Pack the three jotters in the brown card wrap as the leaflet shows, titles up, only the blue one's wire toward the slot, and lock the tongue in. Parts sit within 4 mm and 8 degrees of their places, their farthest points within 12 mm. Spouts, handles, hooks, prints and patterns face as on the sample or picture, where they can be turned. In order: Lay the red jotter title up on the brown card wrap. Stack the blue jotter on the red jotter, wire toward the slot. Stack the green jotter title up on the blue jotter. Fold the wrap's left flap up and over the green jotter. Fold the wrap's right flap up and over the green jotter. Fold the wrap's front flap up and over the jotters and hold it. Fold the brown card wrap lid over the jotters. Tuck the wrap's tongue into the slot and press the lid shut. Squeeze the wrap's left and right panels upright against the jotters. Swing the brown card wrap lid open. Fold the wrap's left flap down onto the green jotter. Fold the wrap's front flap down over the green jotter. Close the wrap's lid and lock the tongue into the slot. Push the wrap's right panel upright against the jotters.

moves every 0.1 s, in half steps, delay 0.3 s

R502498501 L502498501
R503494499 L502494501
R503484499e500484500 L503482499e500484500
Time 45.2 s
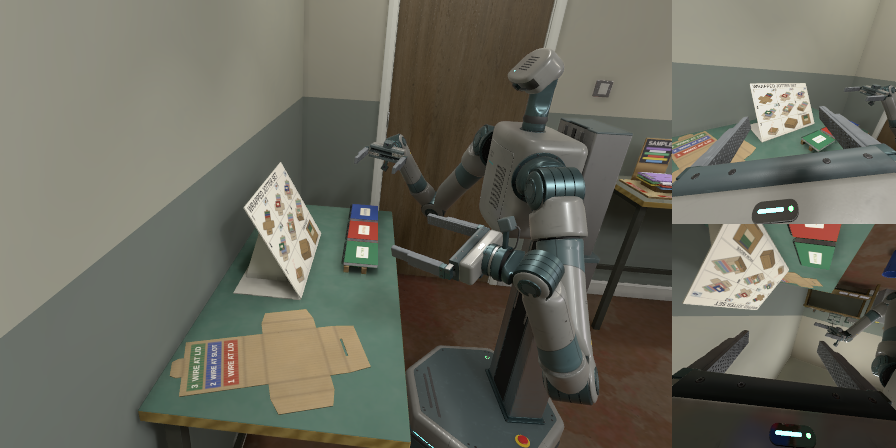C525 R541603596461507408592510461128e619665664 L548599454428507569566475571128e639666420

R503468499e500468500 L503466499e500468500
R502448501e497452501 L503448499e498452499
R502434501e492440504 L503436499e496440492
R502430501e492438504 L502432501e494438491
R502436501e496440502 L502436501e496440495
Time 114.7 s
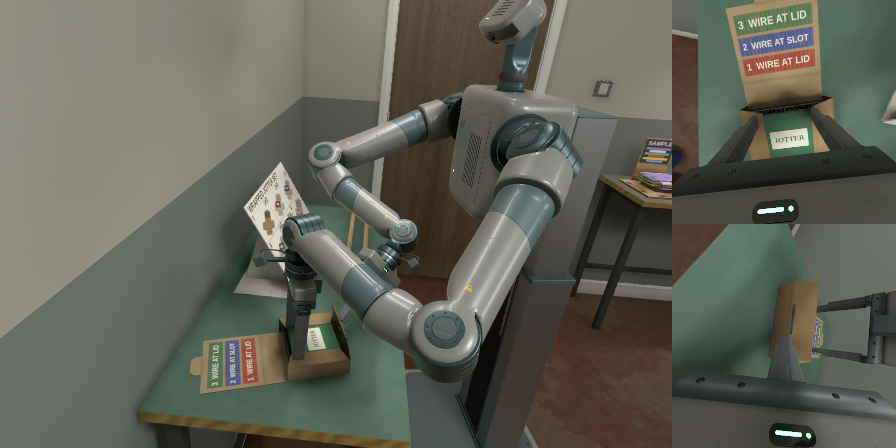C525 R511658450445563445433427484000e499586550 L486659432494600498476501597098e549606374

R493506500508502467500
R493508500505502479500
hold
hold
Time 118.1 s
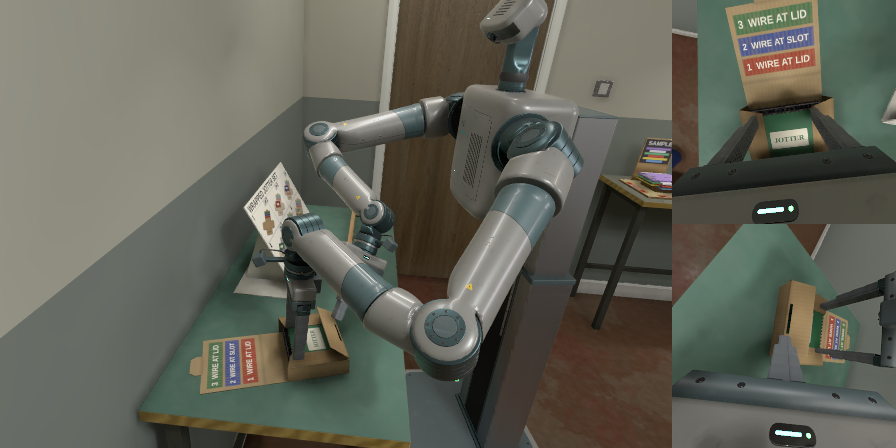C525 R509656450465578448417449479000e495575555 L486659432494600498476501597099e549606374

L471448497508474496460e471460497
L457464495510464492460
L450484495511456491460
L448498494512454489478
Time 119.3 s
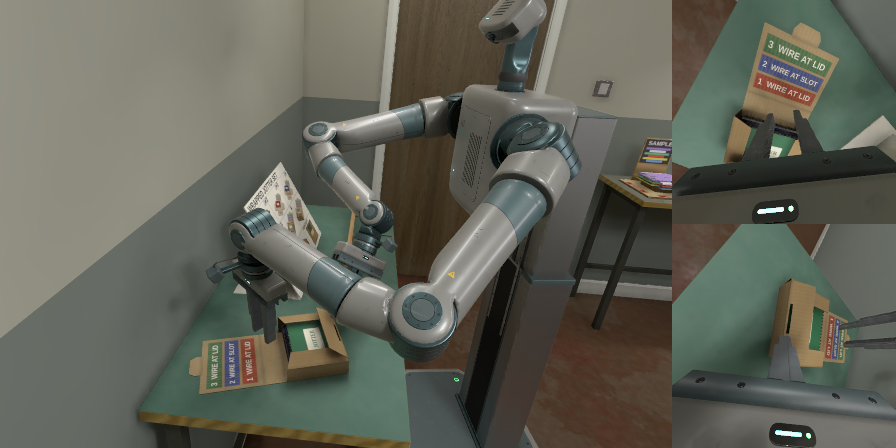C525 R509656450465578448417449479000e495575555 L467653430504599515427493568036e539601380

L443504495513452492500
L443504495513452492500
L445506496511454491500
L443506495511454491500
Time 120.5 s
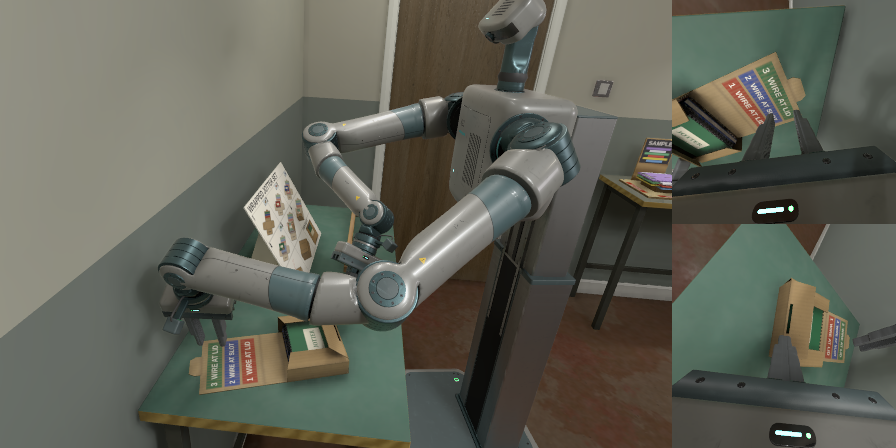C525 R509656450465578448417449479000e495575555 L440656426499592538400501494036e526598394

L478554497
L489548498
L497538501498498499500
L503522499
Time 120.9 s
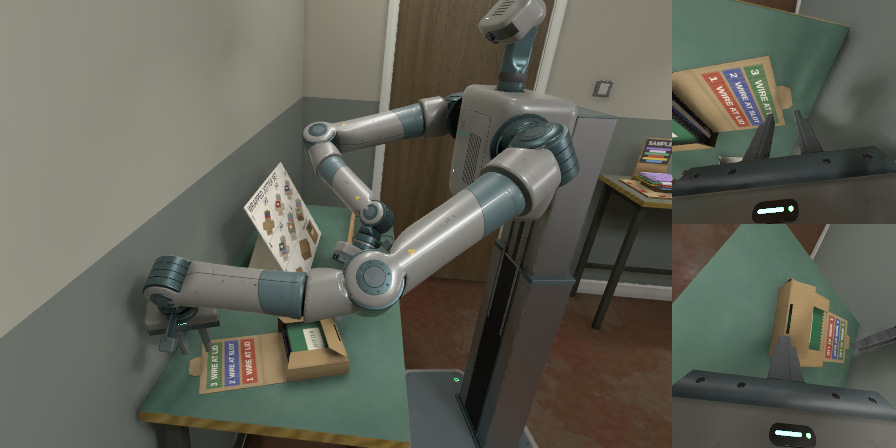C525 R509656450465578448417449479000e495575555 L433663425496590542403506477036e521597400

L508510503
L514502505500500500500
L518502505
L518502505
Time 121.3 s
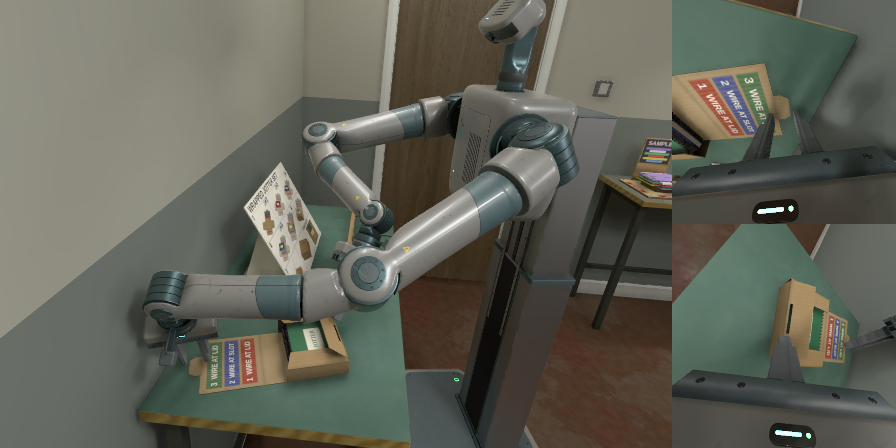C525 R509656450465578448417449479000e495575555 L433667425496591542403506476036e520597402

hold
hold
hold
hold
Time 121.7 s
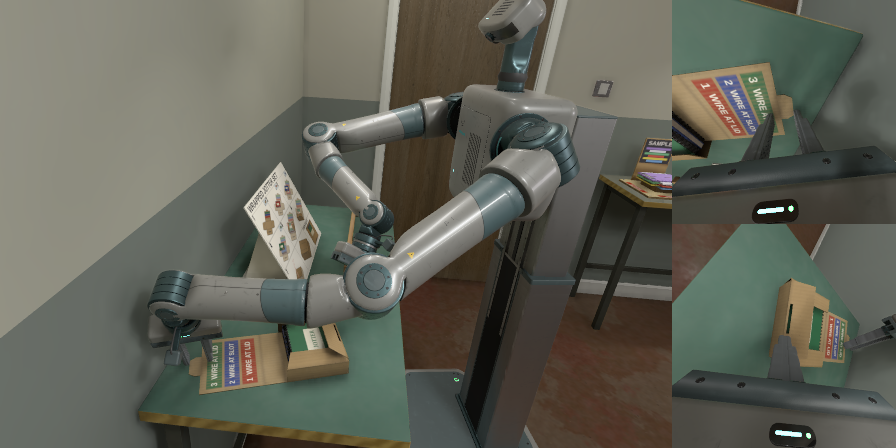C525 R509656450465578448417449479000e495575555 L434667425495591542403505476037e523600400

L506502502
L502500501500500500500
L503498499498500506500
L503494499496500512500
L504492501495500521500
L507490500494500527500
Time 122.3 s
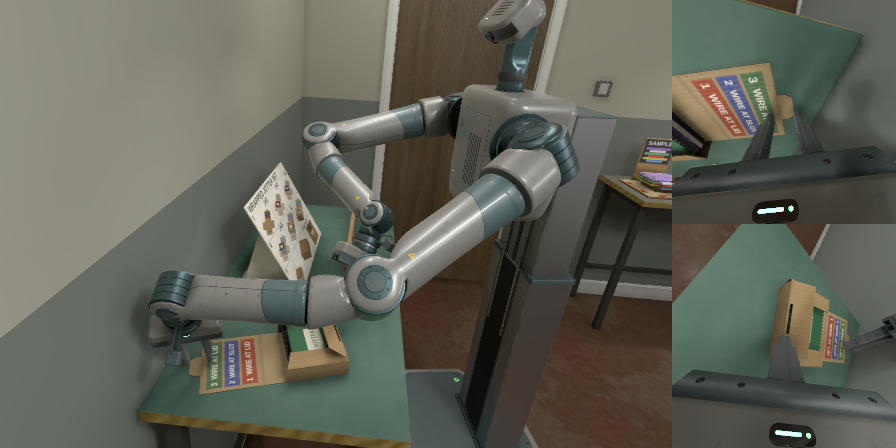C525 R509656450465578448417449479000e495575555 L434667425494591542403504476037e523600399

L509490501494500527500
L506490502495500521500e541532475
L497494501501500503500
L487500501505500482500
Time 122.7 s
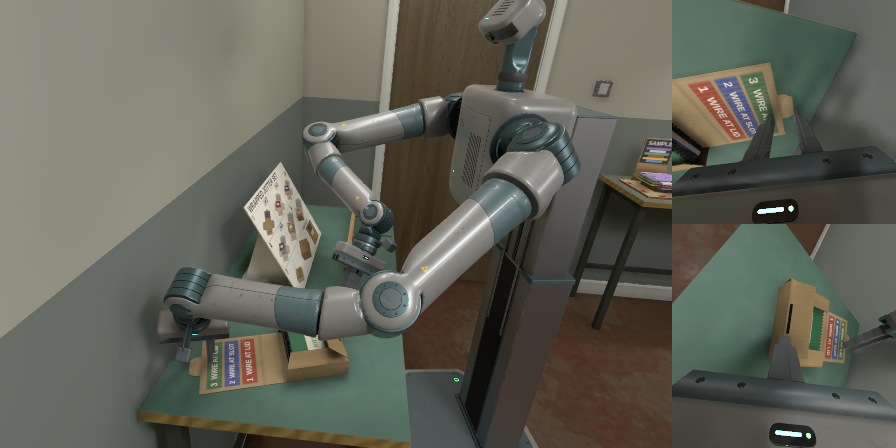C525 R509656450465578448417449479000e495575555 L435666425482591538403491476036e532606392

L487508501507500468500
L493510503508500464500
L505508503505500475500
L511502502
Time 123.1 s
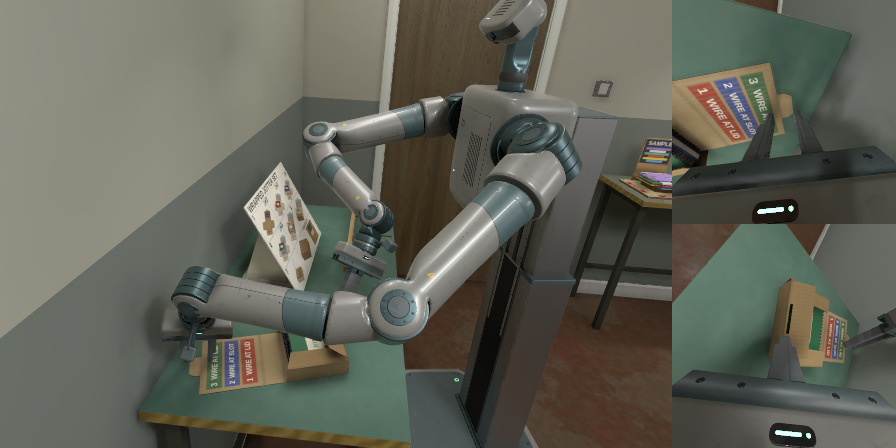C525 R509656450465578448417449479000e495575555 L433666425486591540403495476036e528604395

L512498501497500508500
L512494501494500523500
L511492502492500533500
L512488504492500536500
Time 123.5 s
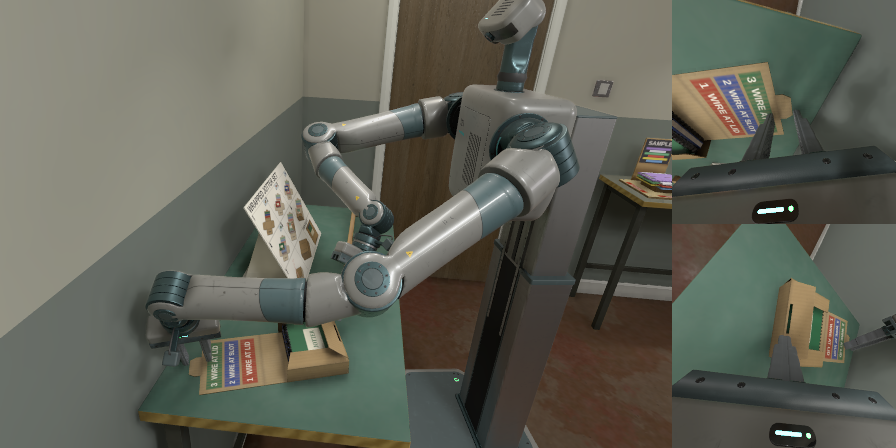C525 R509656450465578448417449479000e495575555 L434667425495591542403505476036e523600400

L515486506495500528500
L511486505
L499490502502500494500
L484496499505500475500
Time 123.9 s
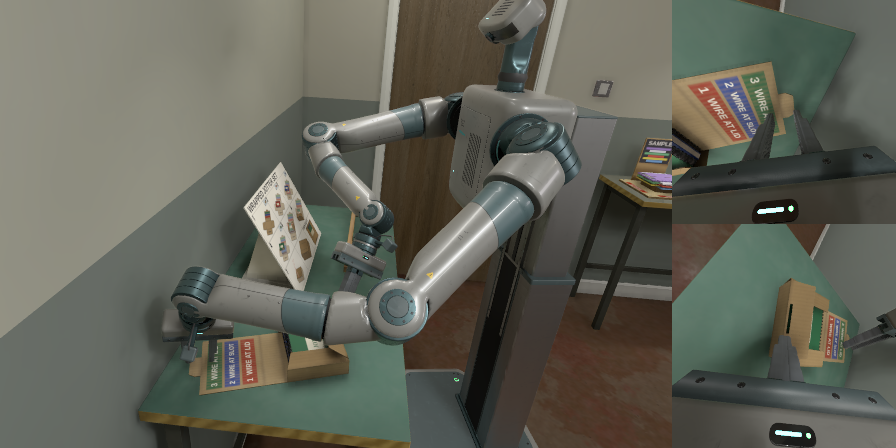C525 R509656450465578448417449479000e495575555 L435666425478590538404487476036e535608390

L481506499508500464500
L487514501510502461500
L497512501506500470500
hold
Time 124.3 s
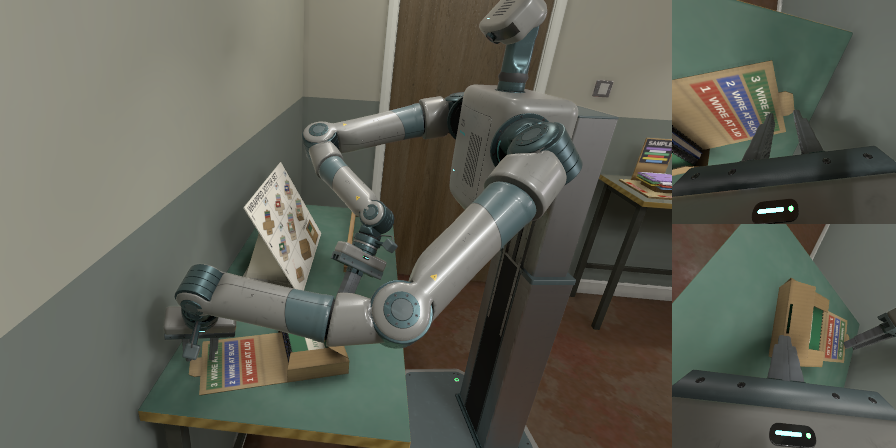C525 R509656450465578448417449479000e495575555 L434665425485591540403495476036e529604394

L503500499500500493500
L503500499
hold
hold
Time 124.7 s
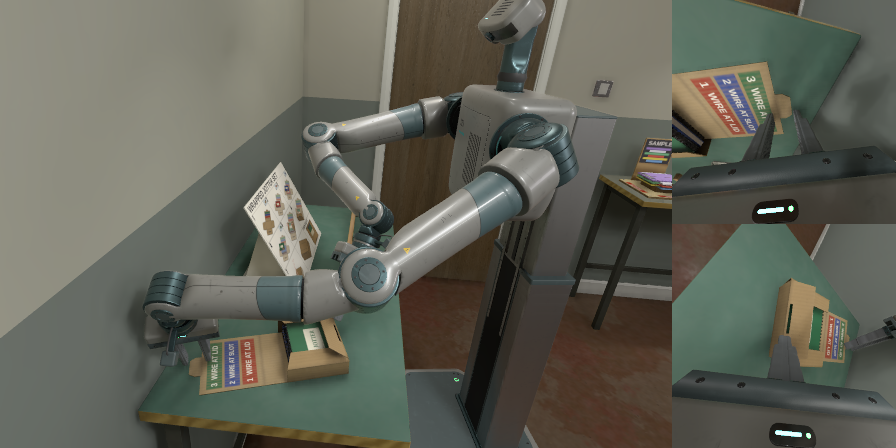C525 R509656450465578448417449479000e495575555 L433667425497590543403508476036e520597402

hold
L505500503499500502500
L507502505499500504500
L508500503499500504500
L508498503499500504500
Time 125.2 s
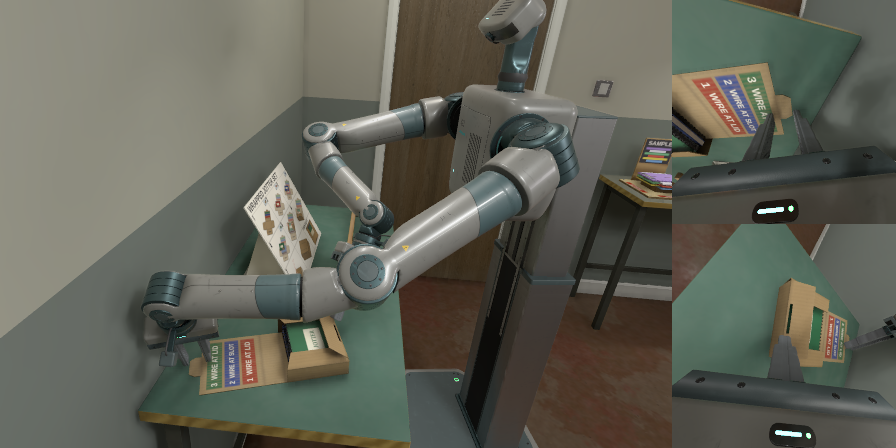C525 R509656450465578448417449479000e495575555 L433667425498590543403509476036e520597402

L506496502499500504500
L504492501498500506500
hold
hold
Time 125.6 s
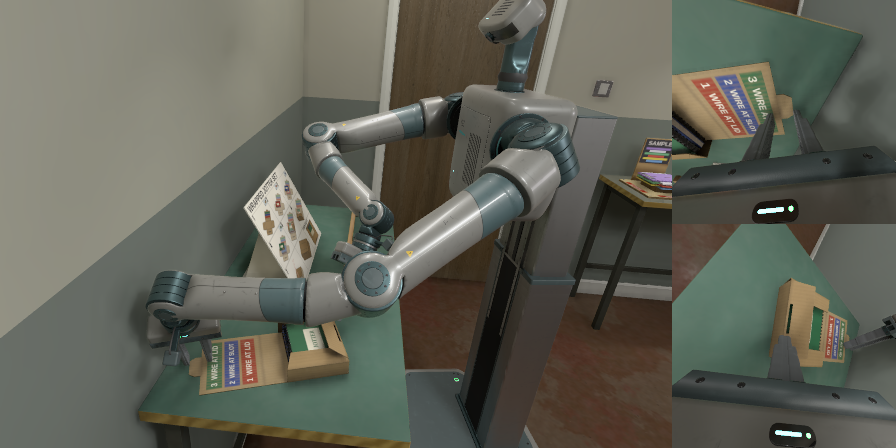C525 R509656450465578448417449479000e495575555 L434667425495591542403506476037e523599400

hold
hold
L503498502498500506500
L504498501496500512500
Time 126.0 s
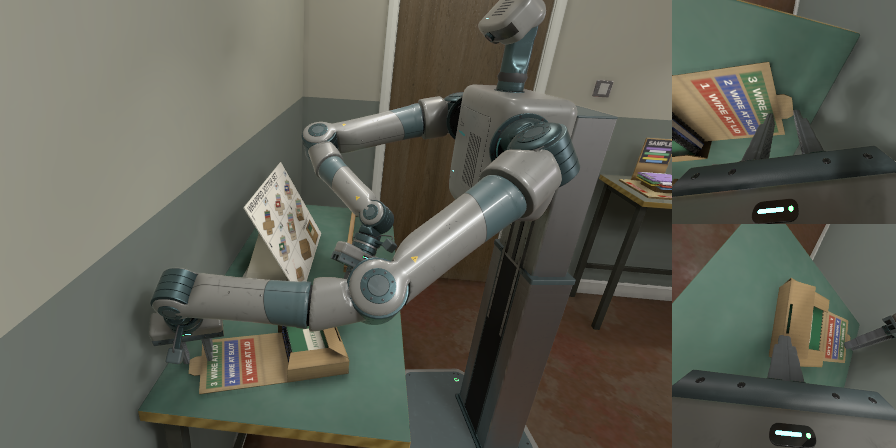C525 R509656450465578448417449479000e495575555 L434666425493591541403503476037e524601398

L506496502496500519500
L506496502495500521500
L508496503494500523500
L508496503495500521500
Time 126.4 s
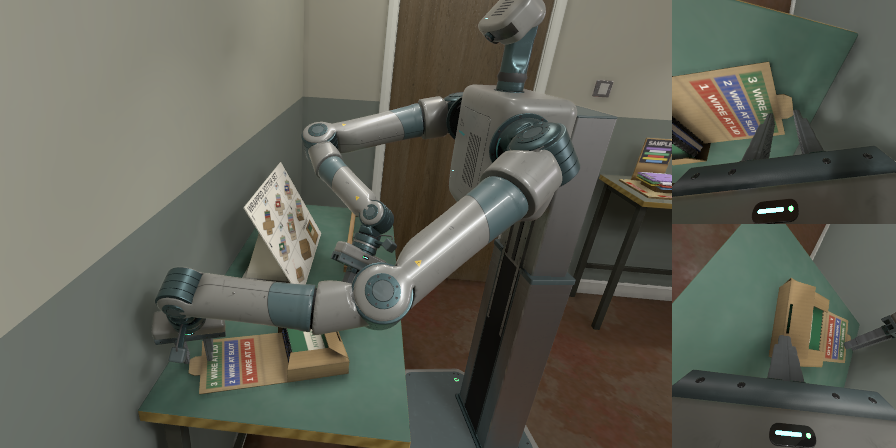C525 R509656450465578448417449479000e495575555 L434666425488591540403497476037e528603395

L508496503
hold
L502498501501500503500
hold
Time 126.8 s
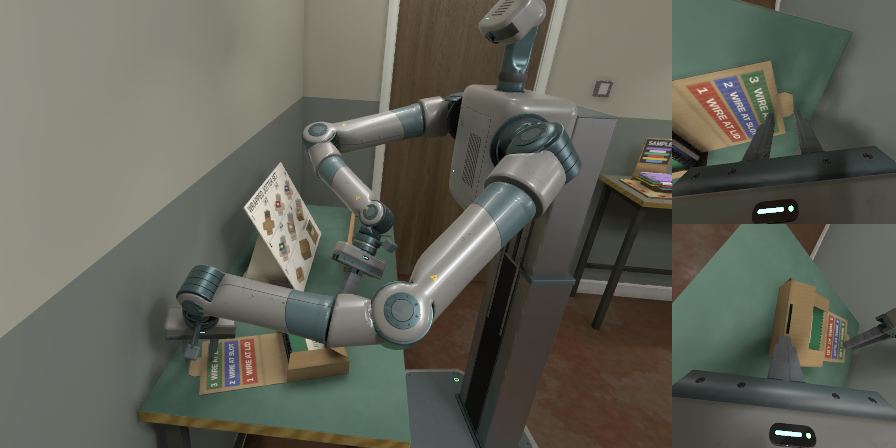C525 R509656450465578448417449479000e495575555 L435666425477590537404485477036e535608390

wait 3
L501498503
L499498504
hold
hold
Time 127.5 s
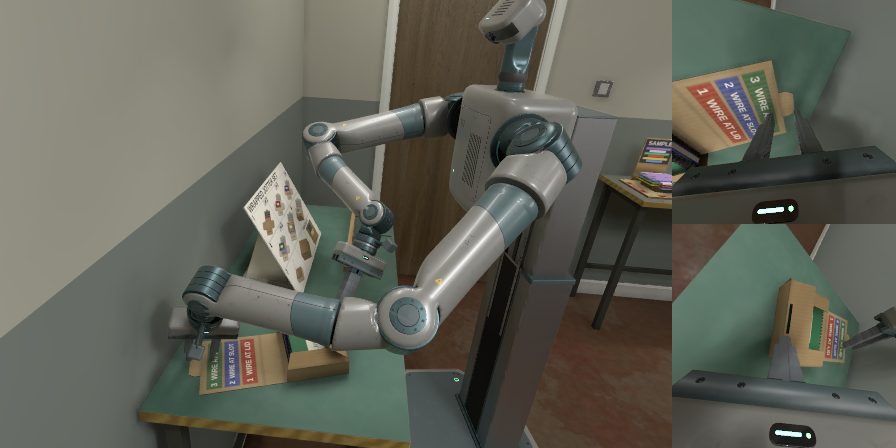C525 R509656450465578448417449479000e495575555 L435666425476590537404484476036e536608389

hold
L493500500502500487500
L487504498505500475500
L487506498508500464500
L494510501508500464500
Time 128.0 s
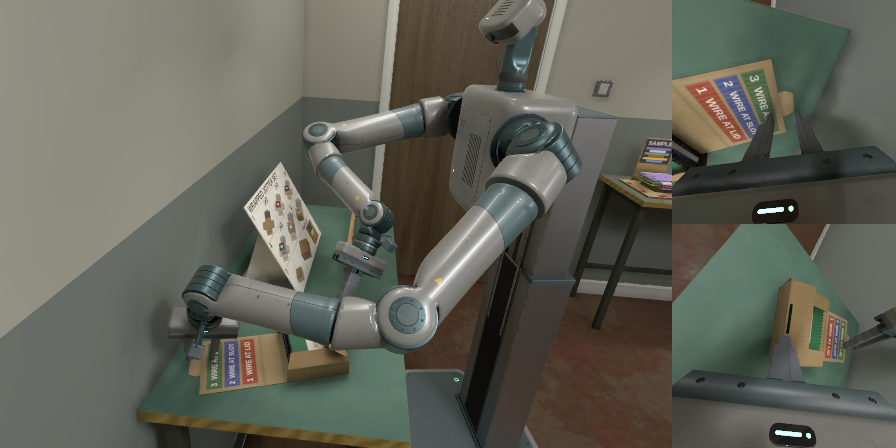C525 R509656450465578448417449479000e495575555 L435666426476590537404484476036e535608390

L503506502505500475500
L509502504
L511498502
L508498503
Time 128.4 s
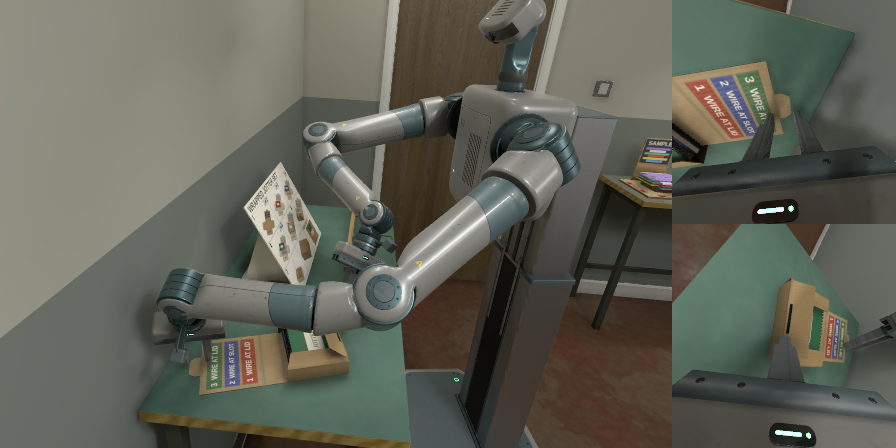C525 R509656450465578448417449479000e495575555 L433667425492591542403503476036e522599400

L506494502
L503488502
L505478503
L506470502
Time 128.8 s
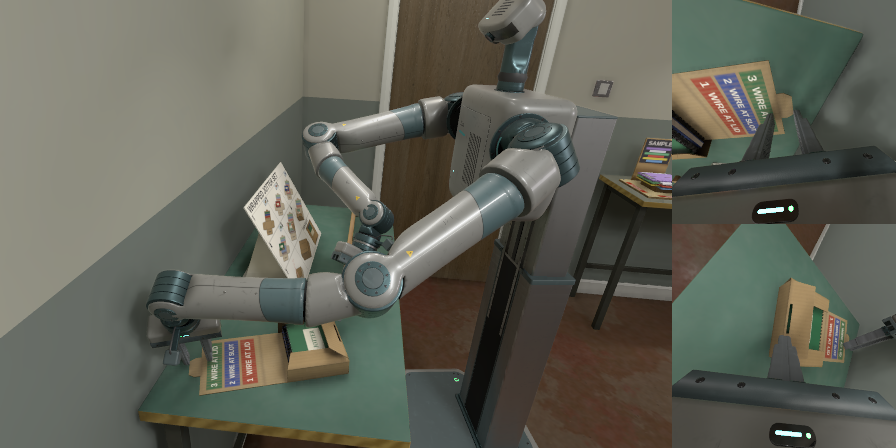C525 R509656450465578448417449479000e495575555 L434667425495591542403506476037e522599400

L509456504501500498500
L512444504501500496500
L518432505502500494500
L526426508501500491500
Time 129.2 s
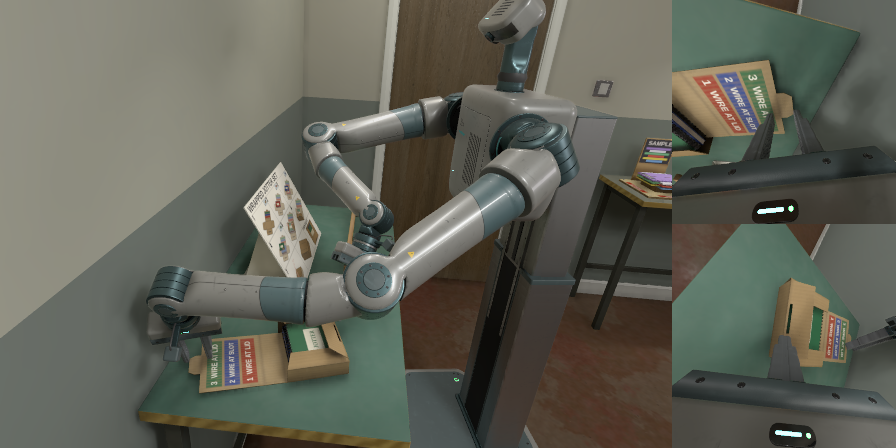C525 R509656450465578448417449479000e495575555 L434664425495591542403506476037e523598398

L532424510501500491500
L538426512503500492500
L539428510503500492500e509492480
L539438510e509498484
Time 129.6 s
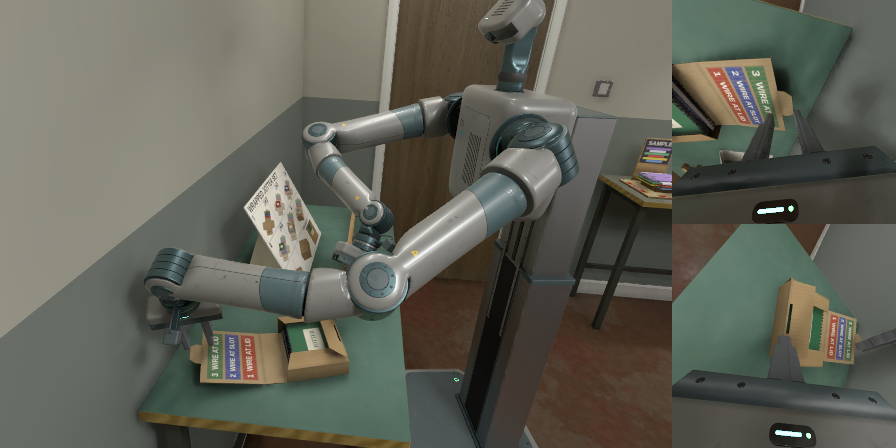C525 R509656450465578448417449479000e495575555 L437654426498591542403509476036e524596394

L521456505
L497482501500502500500
L469524496499502504500
L452560492499500509500
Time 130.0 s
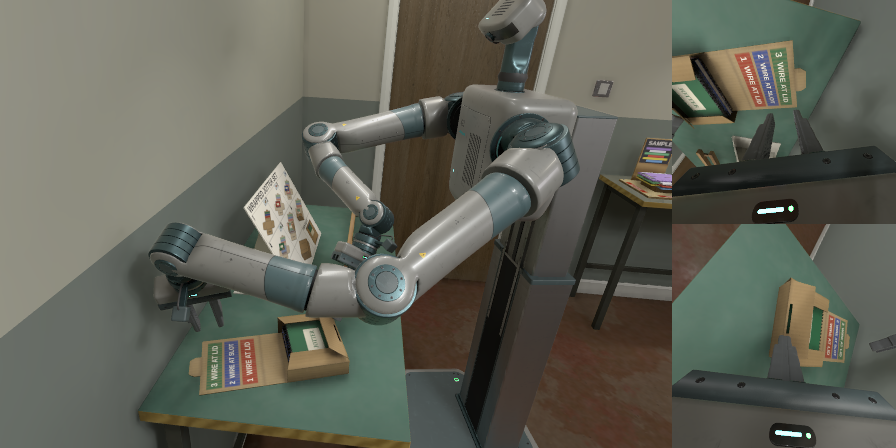C525 R509656450465578448417449479000e495575555 L442643427501590543404512476036e526595391

L451582490
L460584492
L475574495498500503500
L488562496
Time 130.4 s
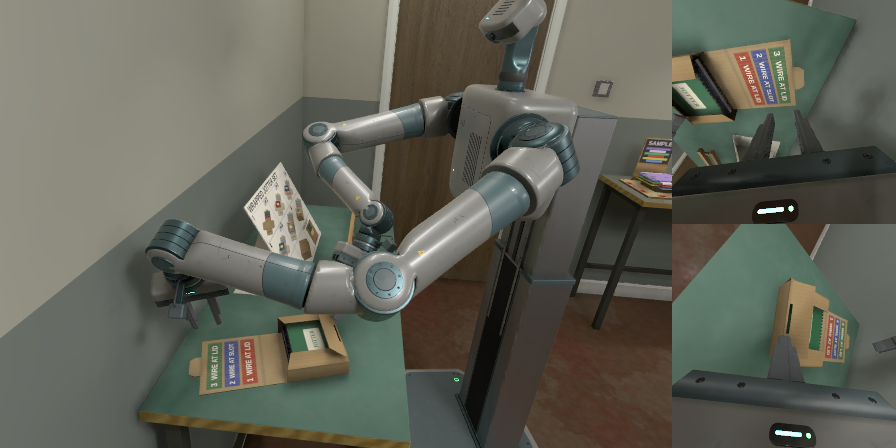C525 R509656450465578448417449479000e495575555 L438647426499590543403510477036e523594395

L497540498
L500522500
hold
hold
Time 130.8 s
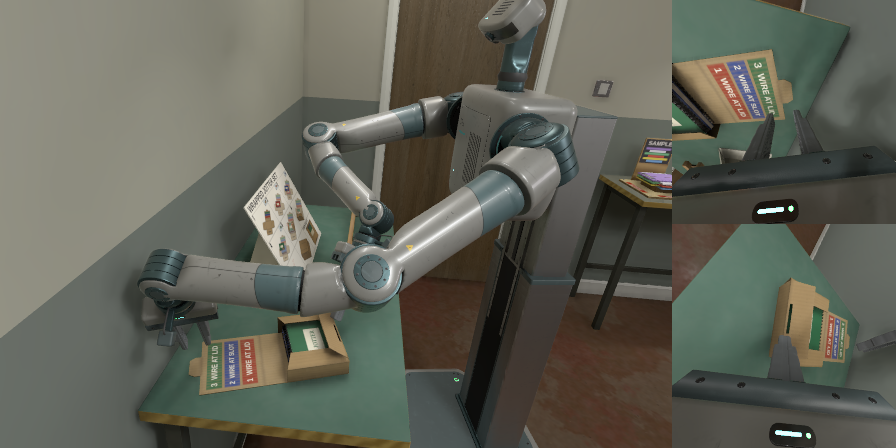C525 R509656450465578448417449479000e495575555 L434659425498590543403509477036e520595400

hold
hold
L499514502499500502500
L497530501499500504500
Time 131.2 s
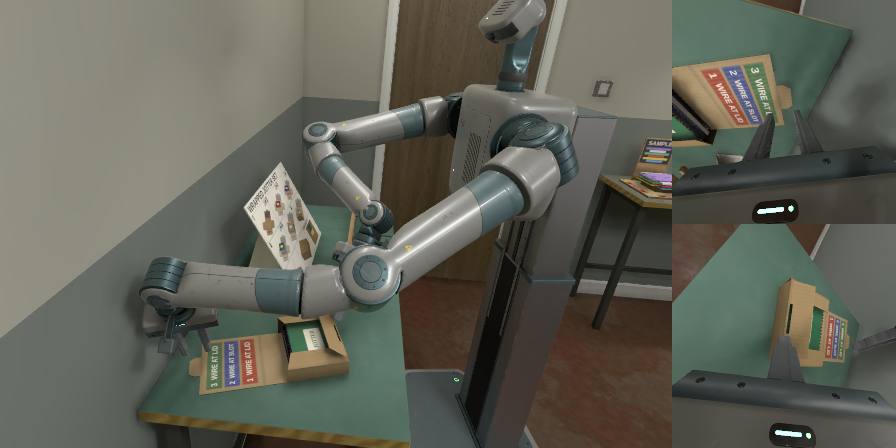C525 R509656450465578448417449479000e495575555 L433661425497590543403508476036e520595400

L499540502
L502536501
L506522502
L511510502
L511498502
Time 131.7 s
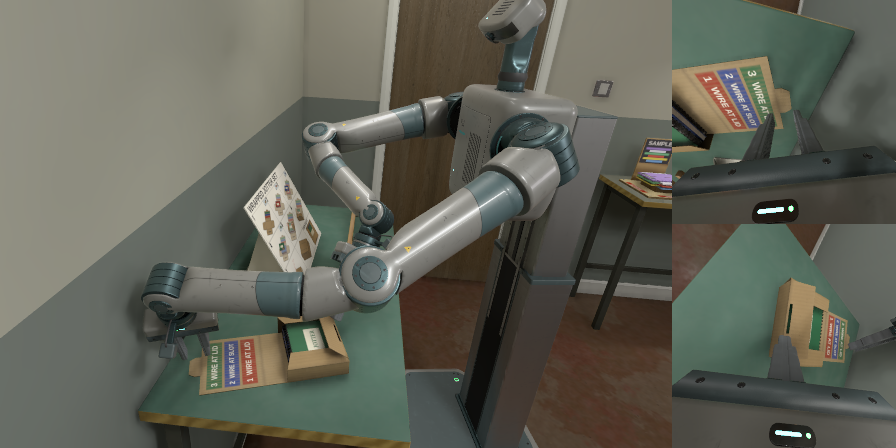C525 R509656450465578448417449479000e495575555 L433665425496590542403507476036e521597401

L508492503
L508486503499500502500
L509482504498500503500
L514480505497500508500
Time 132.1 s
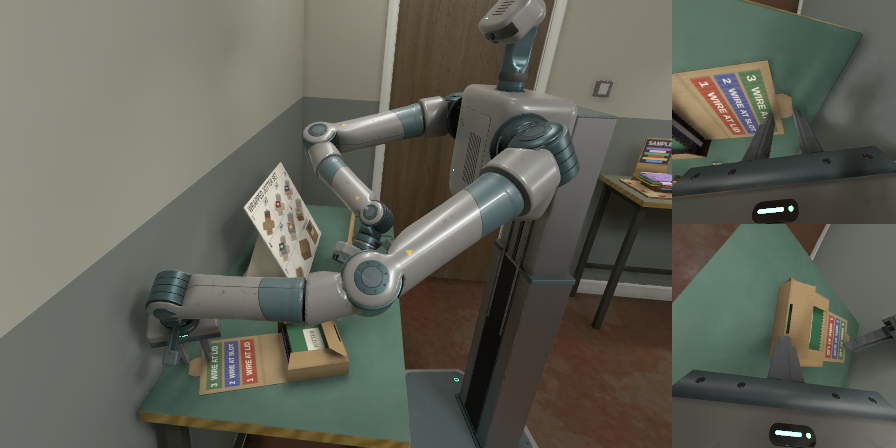C525 R509656450465578448417449479000e495575555 L434667425495591542403506476037e522599400

L518482505496500512500
L523490506497500515500
L526494508498502518500
L523500509498502513500
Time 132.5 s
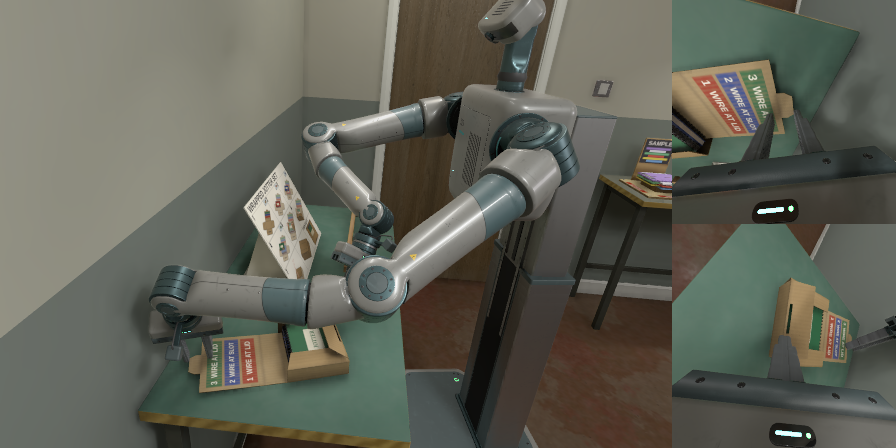C525 R509656450465578448417449479000e495575555 L434664425492591541403502476038e526601396

hold
L512500508
hold
hold
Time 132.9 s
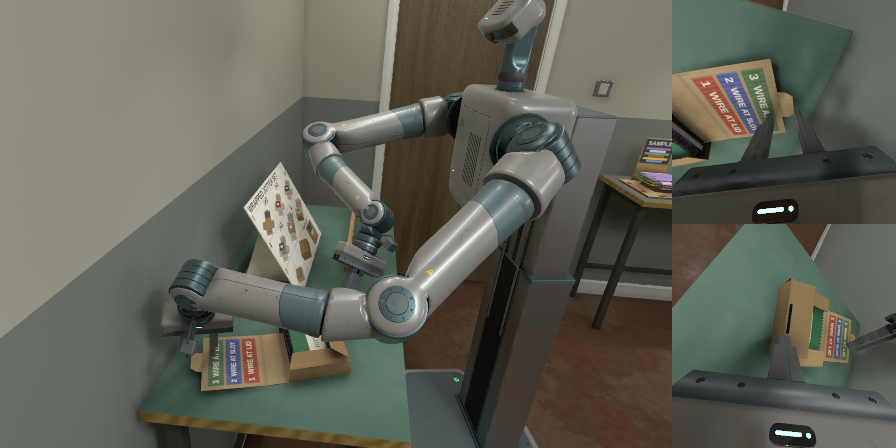C525 R509656450466578448417449479000e495575555 L437663426483591539403492476037e533606390

hold
hold
L510502500499498509500
L519504501497498515500
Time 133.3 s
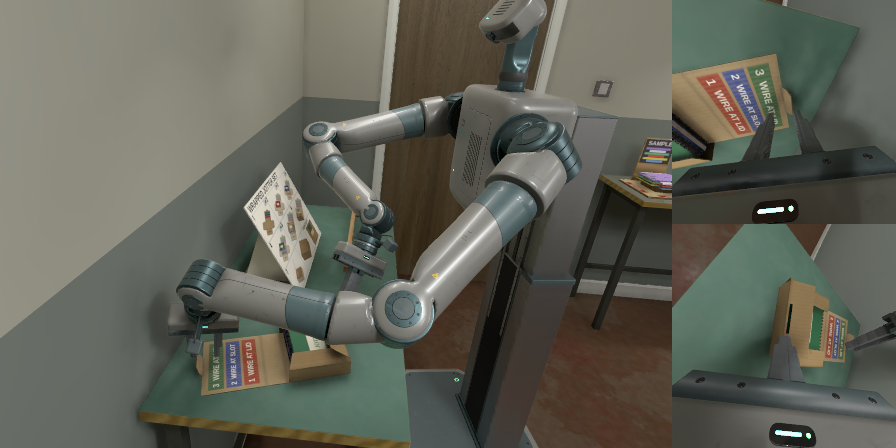C525 R509656450466578448417449479000e495575555 L438663426483591539403492476036e534606390

L528506502499498509500
L529504503502500494500
L527506504504500476500
L523504506507500468500
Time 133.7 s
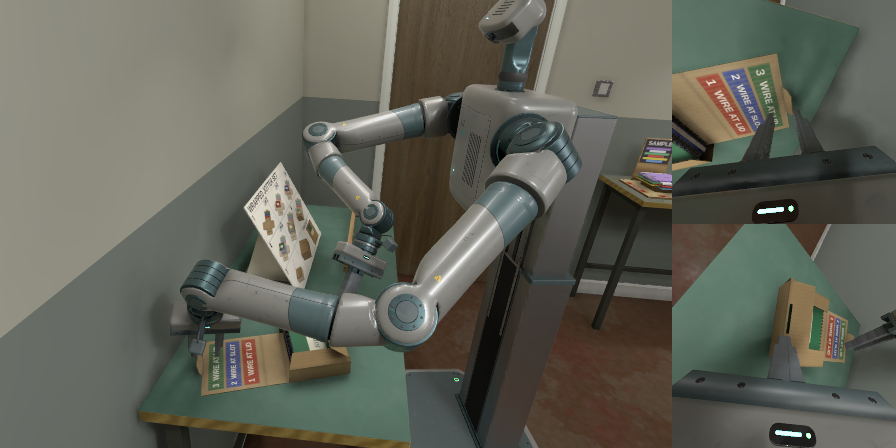C525 R509656450466578448417449479000e495575555 L439664426478590538404487476037e538608387

L520506506506500470500
L515506506505500479500
L507500507
L495494507
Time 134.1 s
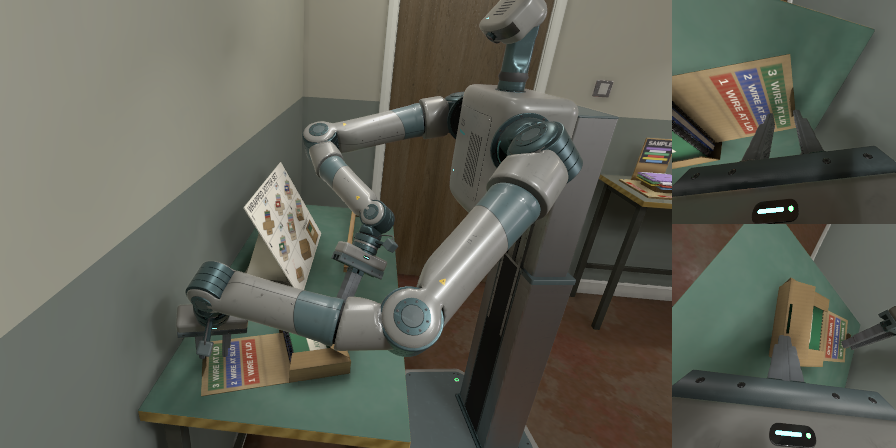C525 R509656450466578448417449479000e495575555 L443664427488591540403498475036e535606389

L474492506
L455496505
L458508508
L473518508499500497500
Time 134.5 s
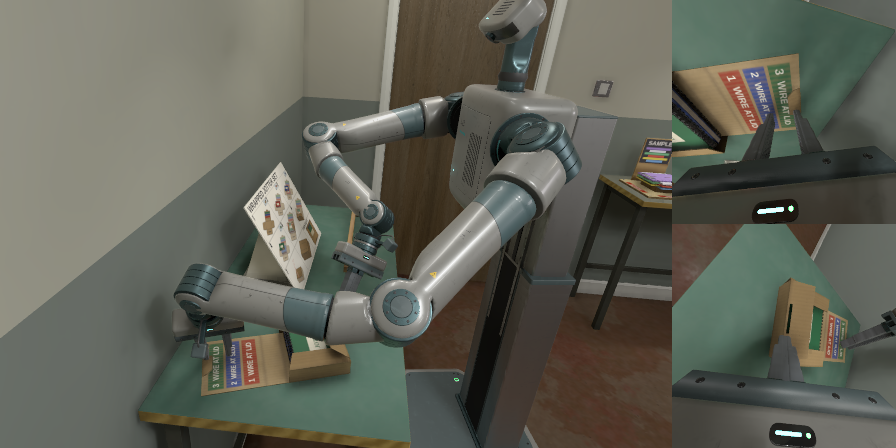C525 R509656450466578448417449479000e495575555 L444664427494591542403505475036e532605391

L497520508
L511514505
L517508504
L517502504
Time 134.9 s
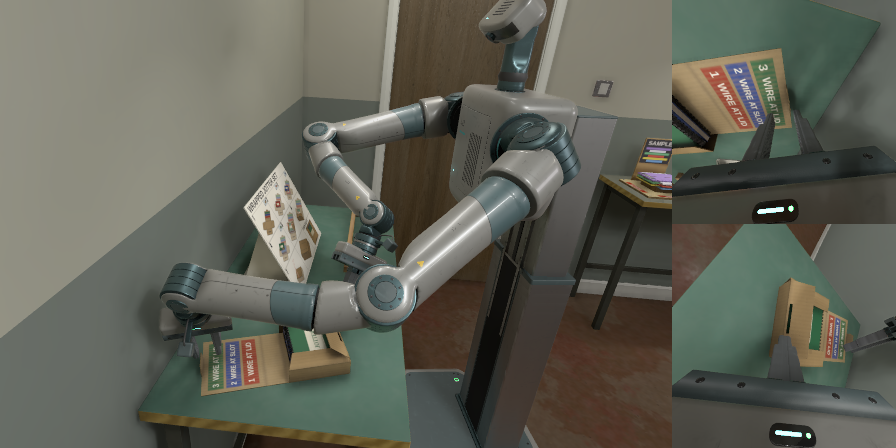C525 R509656450466578448417449479000e495575555 L438666429495591542403506476036e526602397

hold
hold
hold
hold
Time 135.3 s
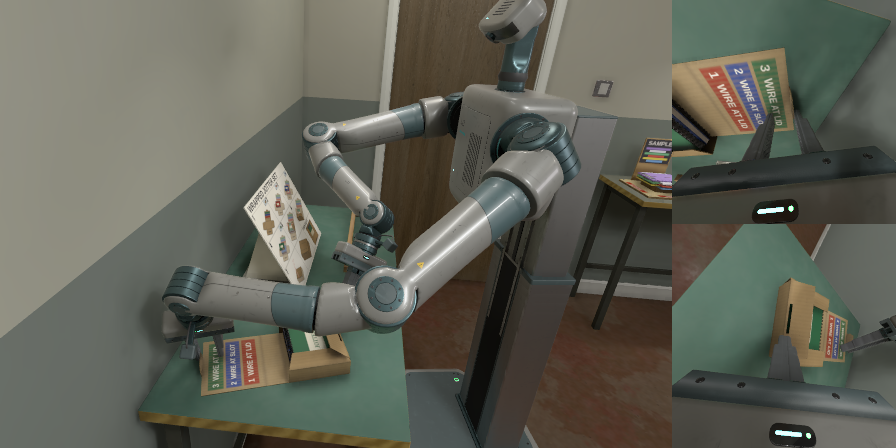C525 R509656450465578448417449479000e495575555 L440667429495591542403506475037e528604395

L505498503
L505492503
L505480503
L508468503e494496501
L509456504501500496500
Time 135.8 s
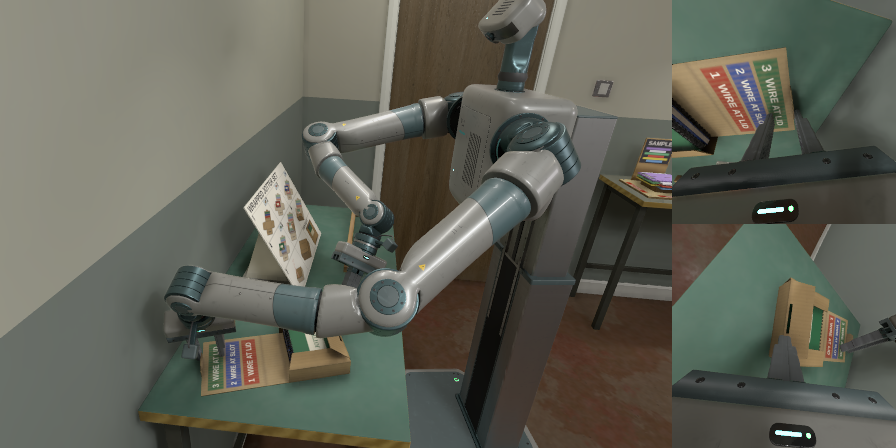C525 R509656450466578448417449479000e495575555 L440667429494591542403506475037e528604395

L514448505502500494500
L520440506502500489500
L528432509502502487500
L536428511500502483500
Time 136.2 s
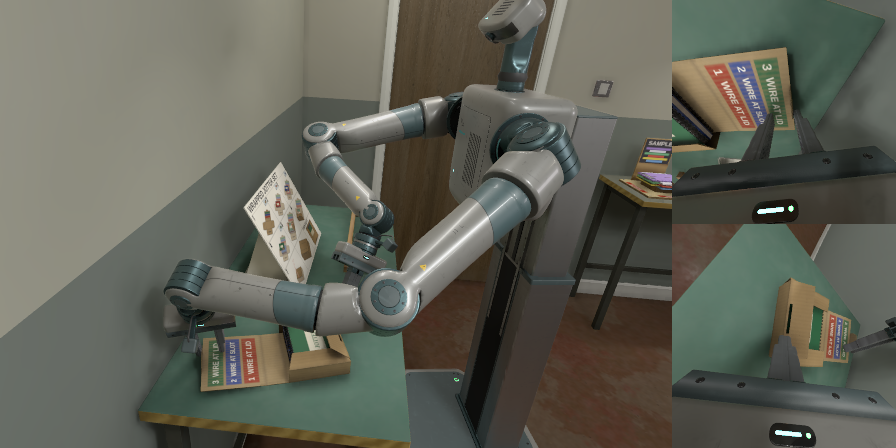C525 R509656450466578448417449479000e495575555 L440662429495591542403506475037e528603394

L544428513498502482500
L553432515495502482500
L559438516492502483500
L566446521491502484500e503480478
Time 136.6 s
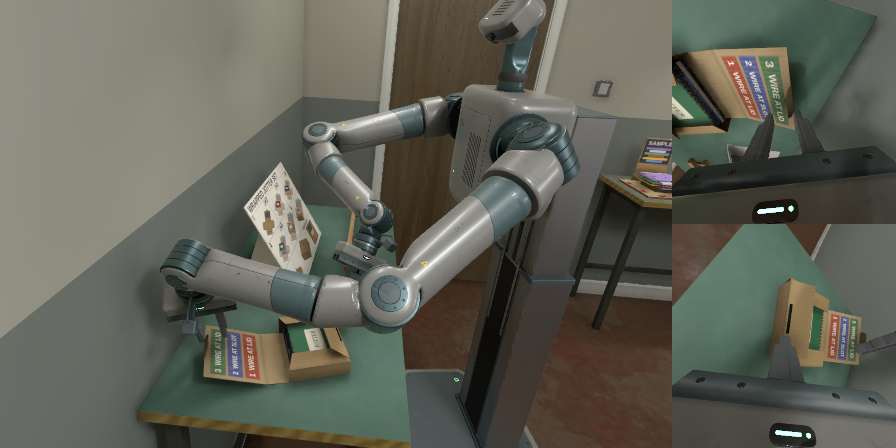C525 R509656450466578448417449479000e495575555 L443652430500591542404511475038e527599392

L570456526492504487500e509472465
L566476538492504494500e516478463
L560494551491504499500e518494474
L547512559491502503500
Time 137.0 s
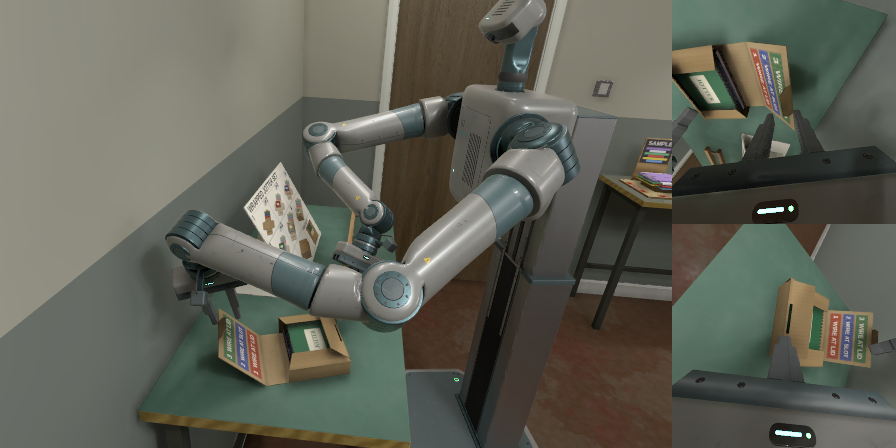C525 R509656450465578448417449479000e495575555 L452641432507592538405518475037e529596387

L534522560491502503500
L523530547493502500500
L518532534498502496494
hold
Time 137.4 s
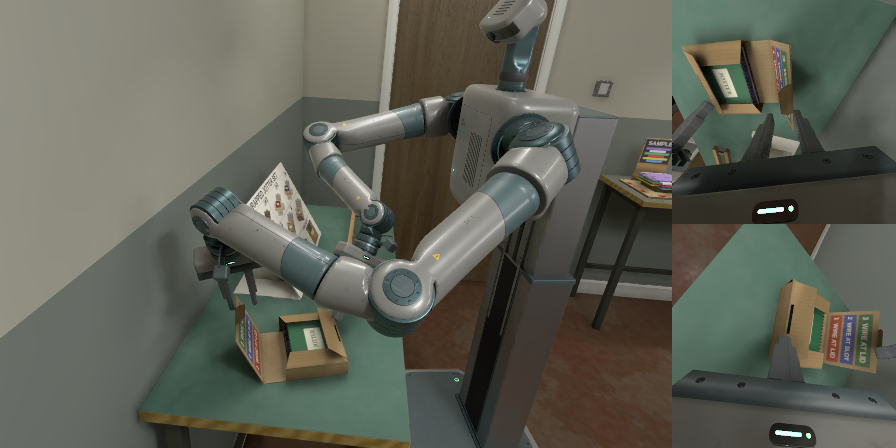C525 R510656450465578448417449479000e495575555 L459637438505595532404513475037e531594383

hold
L514534515504502491494
hold
L514534515504504491494
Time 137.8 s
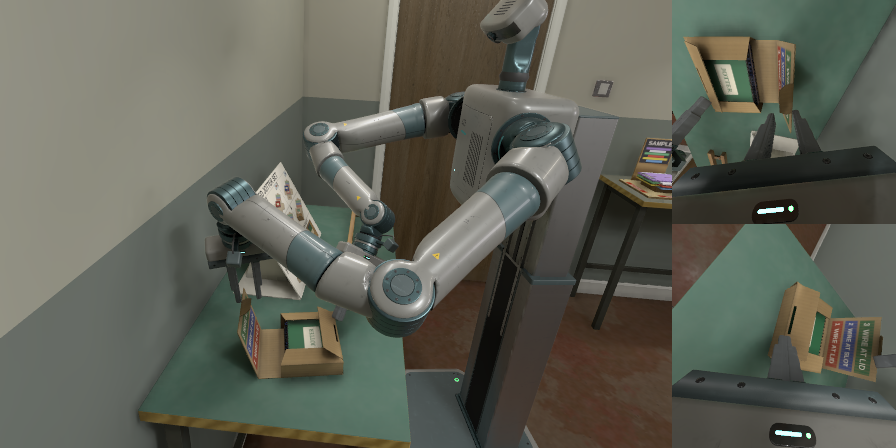C525 R510656450466578448417449479000e495575555 L460637441502596528404509474033e530594384

hold
L501508506502500497494
L502494501
L502496501500500500494
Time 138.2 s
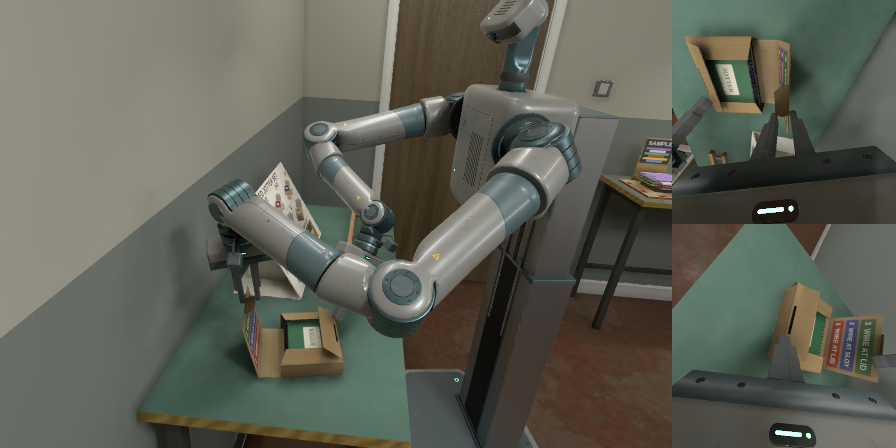C525 R510656450466578448417449479000e495575555 L461641443505596529404512476022e531596385

L502496501
L500498500500500500494
hold
hold
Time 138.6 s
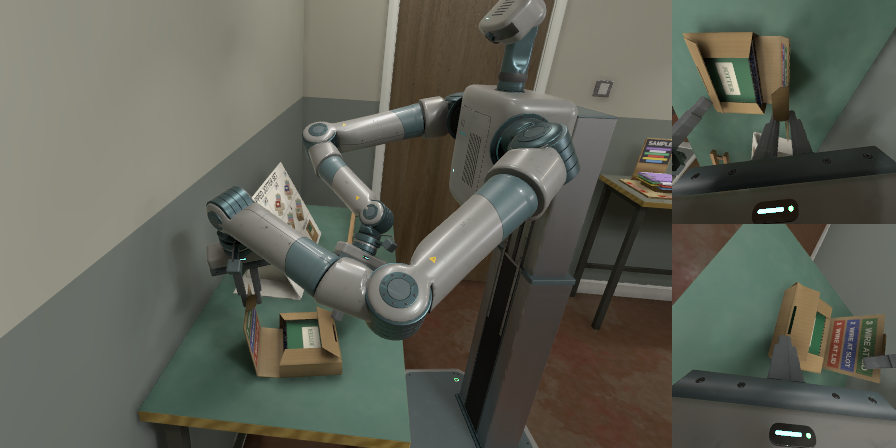C525 R509656450465578448417449479000e495575555 L461641443506595529404513475018e531596385

hold
L502500501500502500514
hold
hold
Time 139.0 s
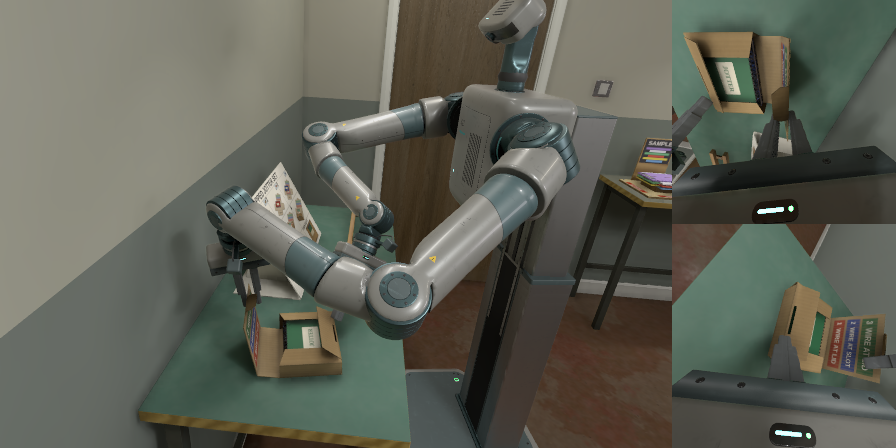C525 R509656450465578448417449479000e495575555 L461641443506595529404513475018e531596385

L502498501
L500498507500504500500
L498498520500510500500
L493500534500516500500
L492500540500520500500
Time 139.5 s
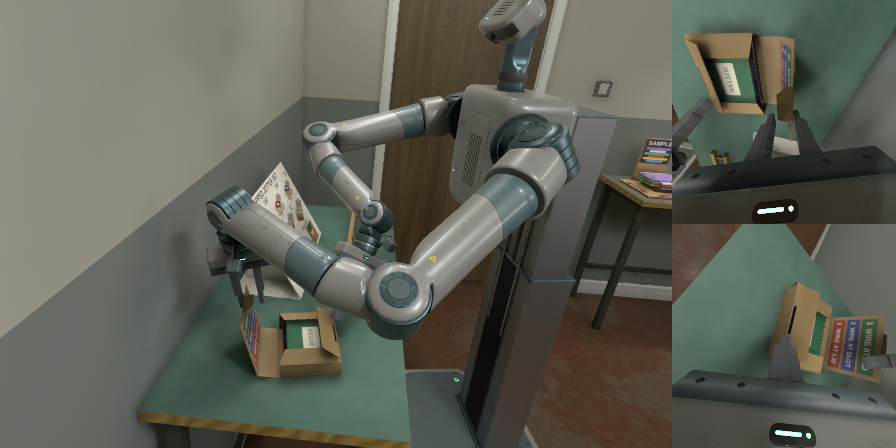C525 R509656450465578448417449479000e495575555 L461641443506595529404513476032e530596385

L492500536500516500500
hold
hold
L501498503500502500500
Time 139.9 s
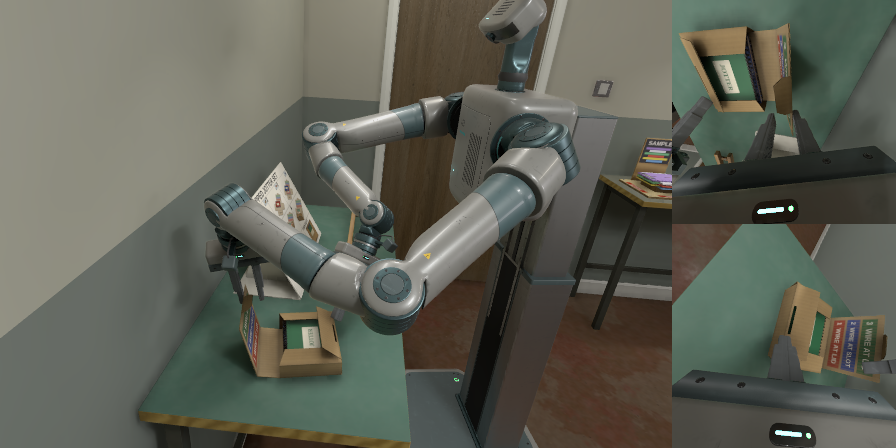C525 R509656450465578448417449479000e495575555 L460641447508595529402514482032e528595388

L502498501500502500494
hold
L502500501500500500500
L502500501500500500494
